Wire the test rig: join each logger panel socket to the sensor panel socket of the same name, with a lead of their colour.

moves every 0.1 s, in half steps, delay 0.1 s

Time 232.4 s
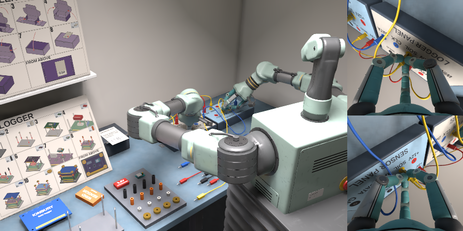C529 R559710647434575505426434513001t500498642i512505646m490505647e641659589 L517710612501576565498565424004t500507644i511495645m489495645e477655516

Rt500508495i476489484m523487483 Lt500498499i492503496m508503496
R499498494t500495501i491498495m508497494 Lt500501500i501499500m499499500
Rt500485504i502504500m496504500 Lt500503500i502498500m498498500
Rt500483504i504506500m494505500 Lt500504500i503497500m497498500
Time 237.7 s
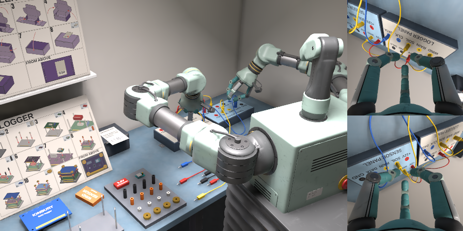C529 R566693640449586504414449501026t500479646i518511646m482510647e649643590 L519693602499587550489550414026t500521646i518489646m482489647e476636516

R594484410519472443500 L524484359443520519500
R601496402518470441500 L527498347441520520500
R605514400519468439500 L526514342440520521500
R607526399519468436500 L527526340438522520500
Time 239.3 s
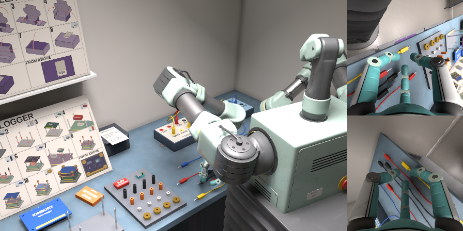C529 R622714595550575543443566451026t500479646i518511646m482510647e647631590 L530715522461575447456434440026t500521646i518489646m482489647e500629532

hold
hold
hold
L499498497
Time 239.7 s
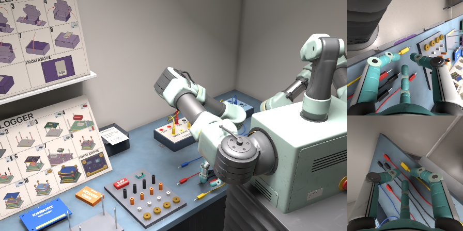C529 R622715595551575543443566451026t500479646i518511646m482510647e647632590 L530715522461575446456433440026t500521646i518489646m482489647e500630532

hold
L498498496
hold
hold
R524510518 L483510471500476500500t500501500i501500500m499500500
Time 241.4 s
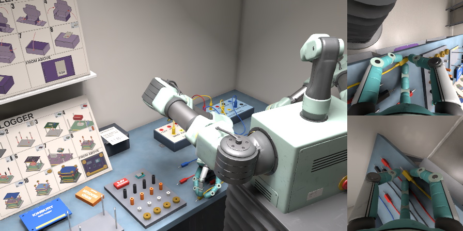C529 R629722601551575543444567451026t500479646i518511646m482510647e655640589 L526723515472575439469433432014t500515645i514493645m487493645e491637528

R496514495t500504500i497498500m504498500 L501508498t500493497i490505495m511505494
Ri496500501 Lt500495498i489505495m512504494
R500508496t500505500i496502501m504501501 L500502500t500497498i488504494m513504493
Rt500505500i496502501m504502501 Lt500496498
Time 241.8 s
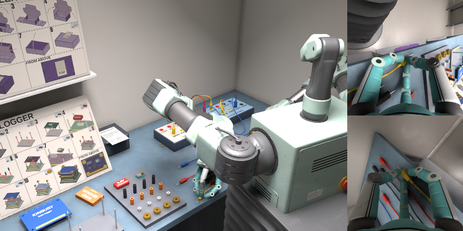C529 R628724600551574543444567451018t500482646i516505645m484505645e654641589 L526725515472575440469434432007t500510643i512496644m488497644e492638528

R502504497t500505500i496502501m504502501 Lm513503494
Rt500505500m504502501 Li488502495
Rt500501500i499504501m501504501
Rt500506497i492500497m508500497
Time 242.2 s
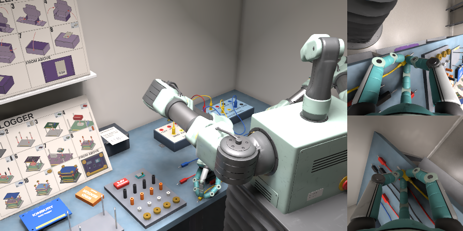C529 R628725600551574543444567451010t500487647i513503646m488503646e654641589 L526725515472575439469433432007t500510643i512497644m489498644e492638528

Rt500512494i486497493m514497493
Rt500514493i483495491m517494491
R502500497 L499498497
R500488496 L499486497
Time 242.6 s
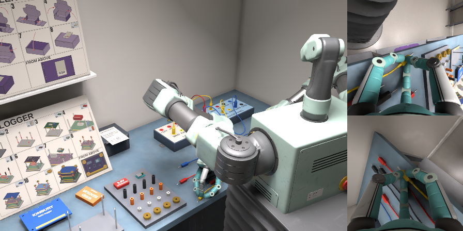C529 R628725600551574544444567451008t500488646i512503645m489502645e654641589 L526725515472575439469433432007t500510643i512497644m489498644e492638528

R499468494 L500468500e496482495
R497434493m516495491 L502434504i488503494m513502493e495452492
R494408491 L502412504t500498499
R495422492 L503424502
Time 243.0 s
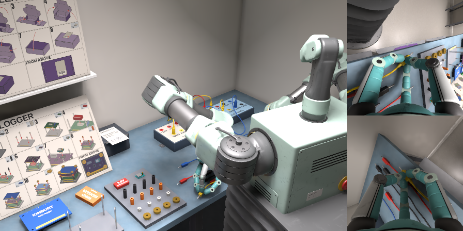C529 R628718600551575543444567451004t500493644i512503645m489503645e654638589 L527718516472575439469433432005t500508642i512496644m489498644e491635528

R497458493 L501460498
R500488496500500500500 Li487503493
R498496499 Lt500499500m514502493
hold
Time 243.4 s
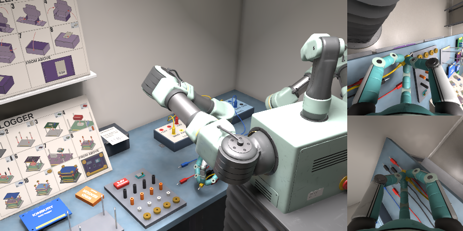C529 R627711599551575543443566451004t500494644i512504645m489503645e655630588 L527711516472575440469434432005t500508642i512496644m489498644e491626526

hold
Lm514501493
hold
hold
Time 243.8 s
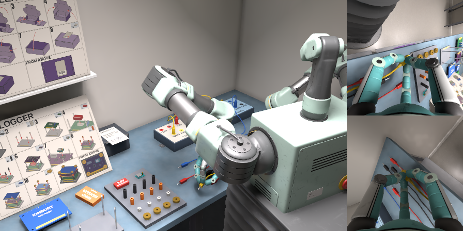C529 R627711599550575543443566451004t500494644i512504645m489503645e655630588 L527711516472575439469433432005t500508642i512496644m489498644e491626527

Li487502493
L499498497
hold
hold
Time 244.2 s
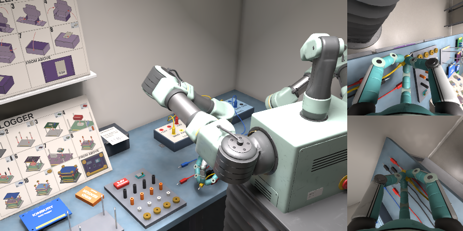C529 R627711600550575543443566451004t500494644i512504645m489503645e655630588 L527711516472575439469433432005t500508642i512496644m489498644e491626527

R498496496
hold
Lm515501492
hold
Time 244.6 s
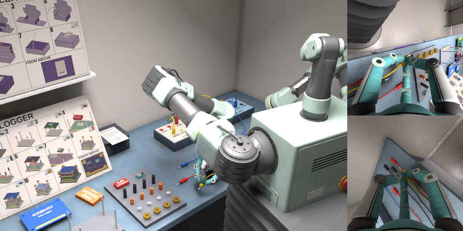C529 R627711599550575543443566451004t500494644i512504645m489503645e655630588 L527711516472575439469433432005t500508642i511496644m489498644e491626527

hold
R494480506497506512500e528502494 L502480515512498496500
R487460518494512525500e553494486 L503462533525494490500i486502493
R477444530491520537500e571492481 L503444556537492486500
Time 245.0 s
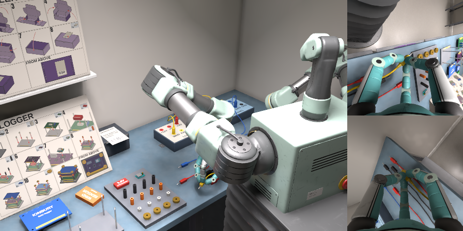C529 R626710600549577542440564452004t500494644i512504645m489503645e656630588 L527710518474577442469436430005t500508642i512496644m489497644e491626526

R468440537490522543500e562490480 L498442567543492484500
R455440545488524546500e548494483 L493440583547492485500
R444440557487526551500 L487442596551492482500m515501492
R433444567486526553500 L482444609554490482500
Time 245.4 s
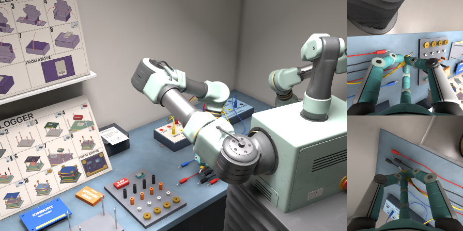C529 R620700607532590530420543457004t500494644i512504645m489503645e667627584 L527700531484591463468459415005t500507642i511495644m489497644e484617519

R426448574487528555500 L477448617556490478500
R417452580487528558500 L471454623558490479500t500501500m516501492
R412458584486530560500 L466460630558490479500
R406466587486530560500 L463468632559490480500i486503493
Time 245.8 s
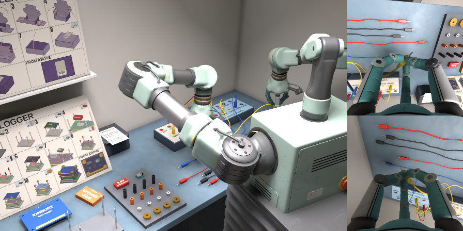C529 R606692620504598519405510471004t500494644i512504645m489503645e669628584 L524692553497600494470494405005t500508642i511495644m489497644e476616510

R405474589486530560500 L463474632560490479500
R404484586486530557500 L460484628558490479500
R409492582487528555500 L462492622558490479500
R413502575488528554500 L463502613554490482500m516500492
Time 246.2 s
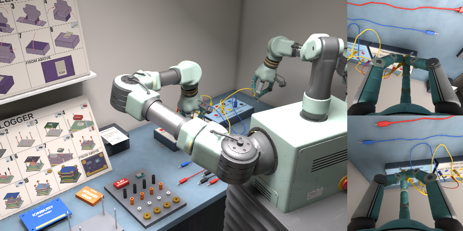C529 R588688636473595511404474489004t500494644i512504645m489503645e663633587 L517688578509595529478530407005t500508642i511495644m489497644e469624505

R422512569489526552500 L467512602554492482500
R431522558489524548500 L471522588548492483500
R442530548491522541500 L475530574544494485500
R452536536493518534500 L482536559533494488500t500500501
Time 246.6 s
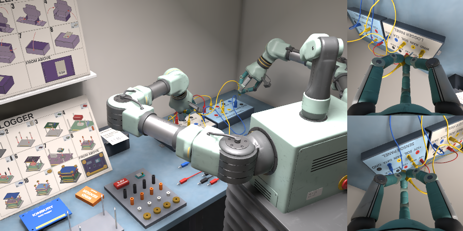C529 R574690648447584511416446506004t500494644i512504645m489503645e654642589 L512690597516581557487559420005t500508642i511495644m489497644e465638503

R463540526495512523500 L487542544524496491500
R476542516499506513500 L494544529
R485540509 L498542515
R492528502 L499528506503500499500i486503492
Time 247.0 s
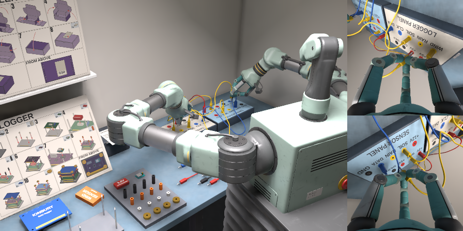C529 R568697654437577512425436514004t500494644i512504645m489503645e648650590 L509697605519572567492569428005t500508643i511495644m489497644e465650502

R497514498 L500516500
hold
R500498496
hold
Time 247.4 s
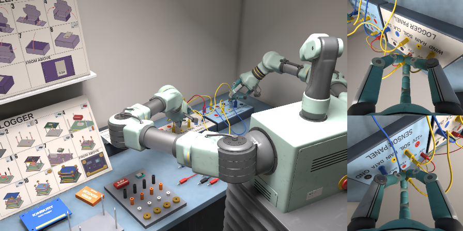C529 R567700654436576513425435514004t500494644i512504645m489503645e647653590 L509700606519571568492570429005t500508643i512495644m489497644e466653503

hold
R490504486 L501512498502500501500
R479512480502500501500e490504501 L501528498
R479522480 L502534497501500503500
R490524489 L500530496t500501500
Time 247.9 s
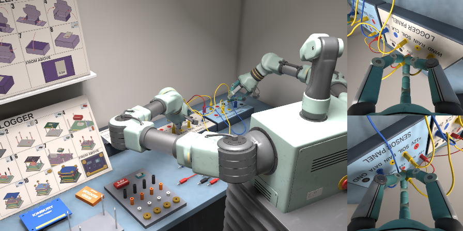C529 R565702653436576513425435514004t500494644i512504645m489503645e647653590 L509703606518571568492570429005t500508643i512495644m489497644e466655503

R499524494 L500518496t500496498i487506494m514505493
R504520498 L500514496
R514510504 L501512498
R524504508 L501516498
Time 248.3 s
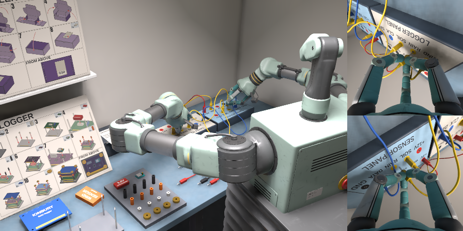C529 R565707652436576513425435513004t500494644i512504645m489503645e647656589 L509707606518571568491570429004t500507642i512496644m489497645e467658503

R522498507 L502520497t500496499i486505493
R509498501 L502528497t500497499m515505492
R499498497 L501520498
R498502496
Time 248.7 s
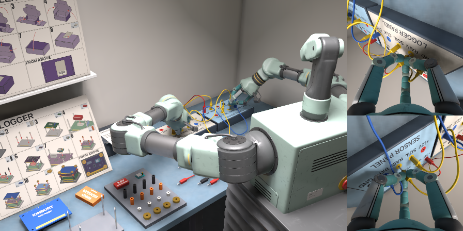C529 R567707653436576513425435513004t500494644i512504645m489503645e647656589 L509709606518571568491570429003t500505641i512496645m489495645e467659503

R498510499 Lt500498499m515507492
R499516497
R499520497
R499522497
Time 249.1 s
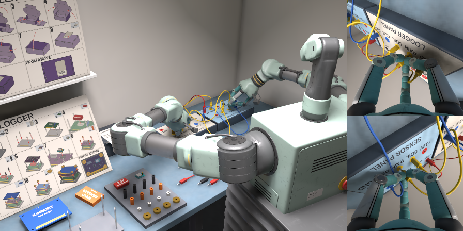C529 R567709653436576513425435513004t500494644i512504645m489504645e647657589 L509710606518571568491570429003t500505641i512496644m489496645e467660503

R501520498
hold
R499508497501500498500
hold
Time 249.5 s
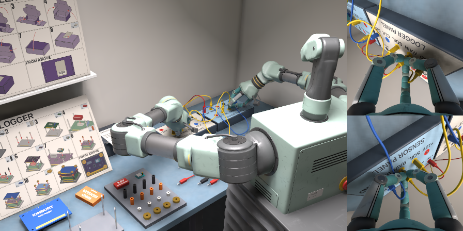C529 R567710654436575514426434513004t500495643i511505645m489504646e646659589 L509710606518571568491570429003t500505641i512496644m489496645e467660503

hold
L503508499500500500500
hold
hold
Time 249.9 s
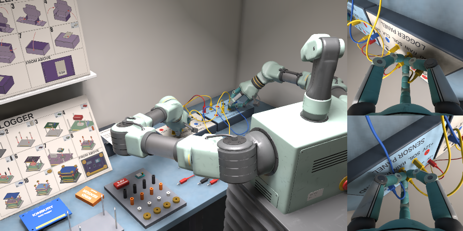C529 R567710653436576514426434513004t500495643i511505645m489504646e647659589 L509710606518571568491570430003t500505641i512496644m489496645e467660503

hold
R500504496t500508495i481491488m520491488 L501502498t500495498i482507490m519509489
R499500494t500512492i476488483m525488483 L501498498t500491495i477510485m523512484
R499498494t500507496i482492489m518491489 L501496498t500496498i483507490m517508489
Rt500495501i494499497m506499497 Lt500507502i496499498m504500497
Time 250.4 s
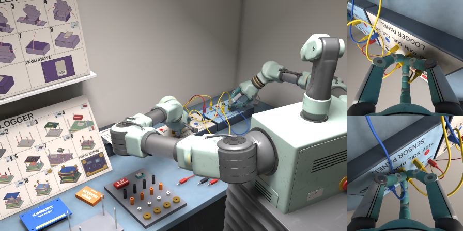C529 R567710653436576514425435513003t500495643i511504645m489504646e647658589 L509710606518571568491570430003t500505642i511497644m489496645e467660502

Rt500487504i503504501m496504501 Lt500514505i505493502m494494502
Rt500486504i504505501m495506501 Lt500516505i507492502m493493502
Rt500487504i505506502m495506501 Li507491502m493492502
Rt500492502m497505501 L502496497t500504501i504496501m495496501
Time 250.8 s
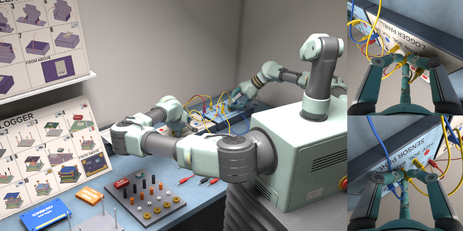C529 R567711653436576514425435513016t500484646i514508646m485508646e647658589 L509710606518571568491570429020t500519646i516491646m484491646e467660502

Rt500494501i501501500m499501500 Lm498499500
R500494496t500497501 L502494497i499501500m500501500
R502482497m501499500 L502482497m501501500
R501470498t500499500 L501468498t500497500i497502500m503502500
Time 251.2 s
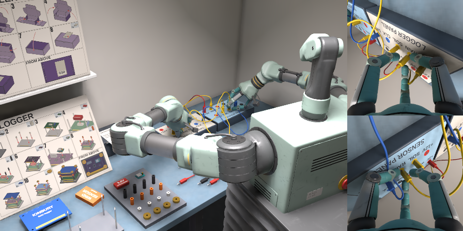C529 R567710653436576514425435513024t500479647i516510647m484510647e647658589 L509710606518571568491570429027t500521647i518489646m481489647e467660502

R501464498t500501500 L499464497501500503500t500493497i493505496m508505496
R499470497t500506499i497498500m503498500 L499470497t500497500i498502500m503502500
R499480497t500507499m504497500 L499482497t500496500i497502500m504502500
Rt500507499i496498500m505497500 Li500500502
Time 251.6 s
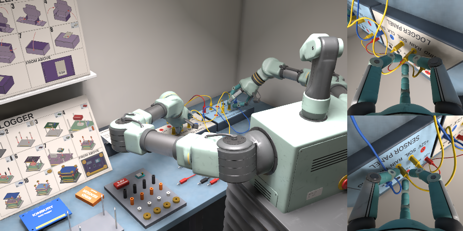C529 R567706653436576514425435513022t500479647i515509646m485509647e648656589 L509705606517571568490570429015t500516645i514492644m487493645e466657503

Rt500506500i496497500m505497500 Lt500496501i498501501m503502501
Rt500505500i496497500m505497500 Lt500496500i497502500m504502500
Rt500505500i496497500m505497500 Lt500495500i496502500m504502500
Rt500505500i496498500m505497500 Lt500494500i496502500m505503500
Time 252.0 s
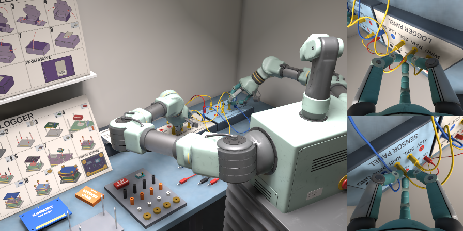C529 R567705654436576514425435513009t500487647i511506647m490506647e648655589 L509705606517571568490570429011t500513647i513493646m488493647e466656503

Rt500505500i499500500m501499499 Lt500499500i496502500
Rt500507496i491495495m510494494 Lt500501500i496502500m505503500
Rt500509495i488493493m514492492 Li496502500m500500499
Rt500505497i491495495m510495495 Lt500498499i498501499m503501498
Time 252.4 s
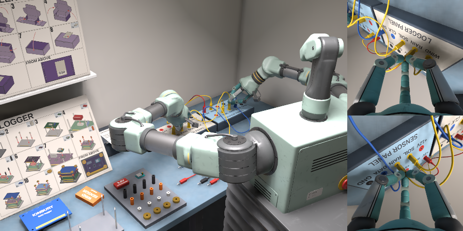C529 R567705653436576514425435513003t500492647i510505647m492504647e648655589 L509704606517571568490570429004t500510647i509495647m492495648e466656503

Rt500505498i490495495m511495495 Lt500492497i492504496m509505495
Ri489495495m512494494 Li493504495m510505495
R499500497t500506497i488494494m513493493 L501500498
R499504497t500507496i487494493m514493492 L501504498
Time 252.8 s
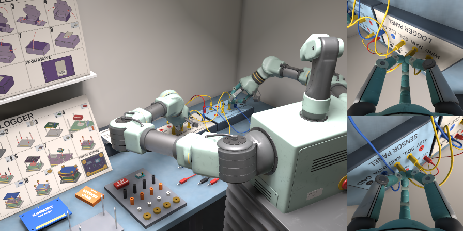C529 R567705653436576514425435513000t500494646i509504647m493503647e648655589 L509704606517571568490570429001t500507646i508495647m492496647e466656503

R502514497t500508496i486493492m515492491 L501514498
R505524496t500509495i485493491m516492490 L501524494
R508536495 L500536493
R507544497t500503498i492496495m509495494 L500542493
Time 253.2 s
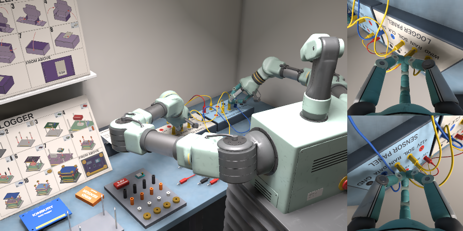C529 R567706653436576514425435513000t500495645i507504646m494504647e648656589 L509705605517571569490570430000t500506645i508495646m493496647e466657503

R508554495t500502499i493495496m508495495 L501548491
R505558496 L500554493
R502550497 L500552496
hold
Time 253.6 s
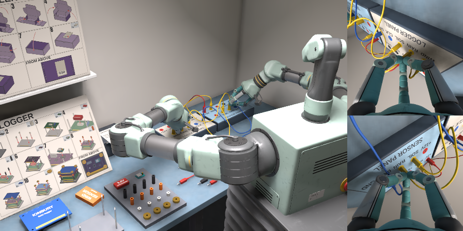C529 R568708653434574515427433512002t500497644i508508647m492509648e648659588 L509708604517569571490573432004t500503644i509490647m493488647e466661501

Rm510489494
R498542499
hold
hold
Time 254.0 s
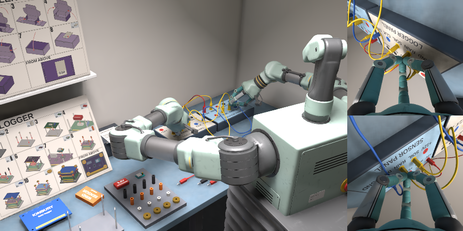C529 R569709653434574515427432512003t500497644i508509647m492510648e648660588 L509709603517569571491573432004t500503644i509490647m493488648e466661501

R494528499t500500499i492492496m510490495 L503520507i492508496
R491512499t500496501i496494497m506493496e486488503 L503506511t500504501i496506497m504510496
R488502500t500488502i504498499m497498498 L503496514t500512502i503502499m496505498
R488494500t500484503i509502500m491501499 L504490512t500516502i509498500m491499499
R489490498i510504501m489503500 L503486507i510496501m489497500
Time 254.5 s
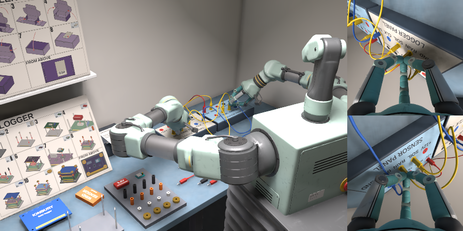C529 R568708653435575515426434513003t500493645i508507646m492507647e648658589 L509708605517570569490571430003t500507645i509494645m492492646e466660502

R496480495t500492501i510504501m488504501 L503478499i509495502m489496502
R504452490502498497500t500497500i505502500m495502500 L505452489499502502500i504498501m495498501
R512428484503496492500i501500500m499501500 L507428478494502506500t500501500i501499500
R518414476505488477500 L508416465480508513500m501500500
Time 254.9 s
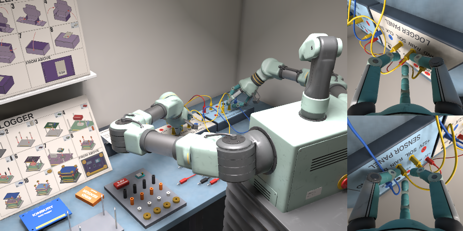C529 R567706654437576513425435513027t500480647i519511647m481510646e648655589 L509706606517571568490570429026t500520646i519489647m481489647e466657503

R524420465510480461500 L510422450465516523500i499500500
R536434454514474447500 L514436429450522530500
R548452442516470437500 L518452410443526535500
R561472432517466431500e494424499 L523472387436528538500
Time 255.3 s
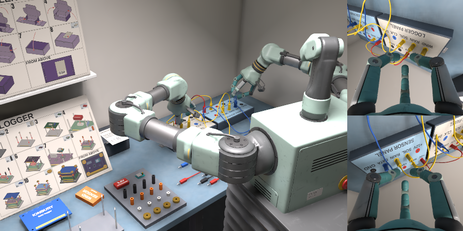C529 R571693649451586512413450502026t500479647i518510647m482511647e649644590 L510693598513583554477555420025t500520646i518489647m482489647e467641505

R569490423518462426500e495436497 L524490374432530540500
R574512419520462423500e492452497 L525512365429532543500
R575530417518462422500e488464497 L525530362428532544500
R573550421518462422500e476482501 L524550367428532544500
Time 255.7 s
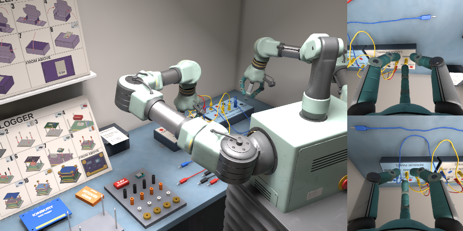C529 R583691637488598516403492478026t500479647i518510647m482511647e651632589 L514691577497598517454514412025t500520646i518489647m482489647e473624510

R569564427517462423500e463490503 L522564374428530544500
R561576436518462426500e449506506 L517576390431530542500
R552580447517466431500e436518508 L513582407435528540500
R541580460515470438500e431538509 L508582427443524535500
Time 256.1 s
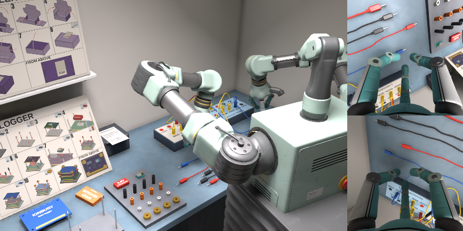C529 R598703624531590532421543457026t500479647i518510647m482511647e644629590 L517703551467591475441460430025t500520646i518489647m482489647e490621524

R530572471513474449500 L505574447453520530500
R518550483508482465500 L502552466470514519500
R508526491 L502528482
hold
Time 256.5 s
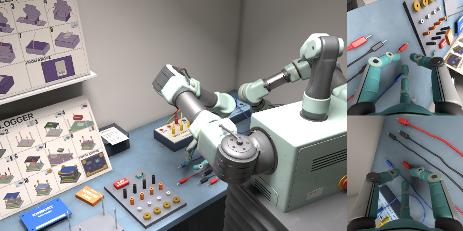C529 R604714620549576543442565451026t500479647i518510647m482511647e636634590 L517714543450576458443435450025t500520646i518489647m482489647e500628532

L499500494
hold
hold
hold
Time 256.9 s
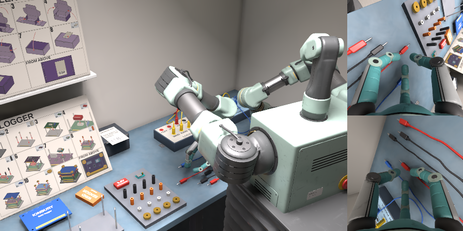C529 R604715620551574544444567451026t500479647i518510647m482511647e635635590 L517715542449575457443434452025t500520646i518489647m482489647e501629533

hold
R523510516 L480510476
R543522534 L463524458
R544536535 L461538457
R525540520 L477542476
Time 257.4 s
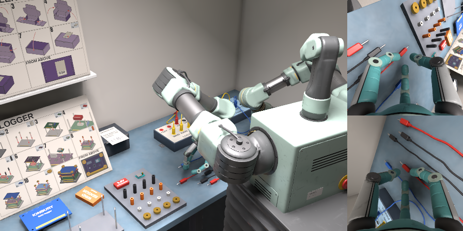C529 R607717622551575543444567451026t500479647i518510647m482511647e638637591 L514717539449575457443434452025t500520646i518489647m482489647e498630531

R508536505 L492536490
R501526498 L498528496
R498516496 L501518498
R495512492t500504500i496499500m503499500 L503514499t500496500i496501500m503502500
